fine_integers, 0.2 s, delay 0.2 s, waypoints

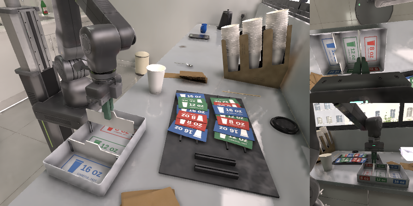R 375 -241 107, 0 0 -100, 6 100 0, 3. Base. Camera 630 -626 448, -22 80 -55, 96 29 4
37489,-24135,10740,-933,-31401,-10,254,0,0,0

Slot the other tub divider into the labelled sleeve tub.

37455,-24143,10194,-936,-31400,-15,367,79,65,-4
